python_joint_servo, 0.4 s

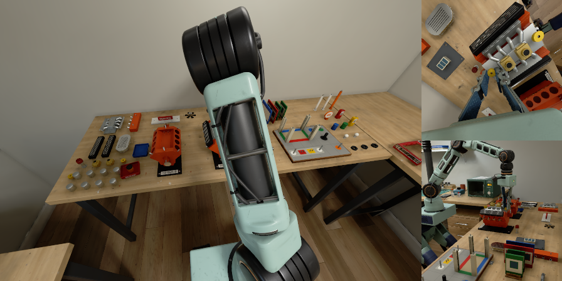R joints -24 33 -38 82 21 73 99, 570 -8 958, -1 1 -100, -91 42 1, 19. Torso joints 253. Base. Camera 0 123 1392, 70 -11 -71, -15 -99 0
arm.servo_j([-0.419, 0.579, -0.664, 1.426, 0.372, 1.271, 1.721])
arm.gripper.move(0.019)
torso.move(0.253)
base.move(0.000, 0.000, 0.000)

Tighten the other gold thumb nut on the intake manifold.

arm.servo_j([-0.505, 0.625, -0.814, 1.427, 0.460, 1.291, 2.382])
arm.gripper.move(0.030)
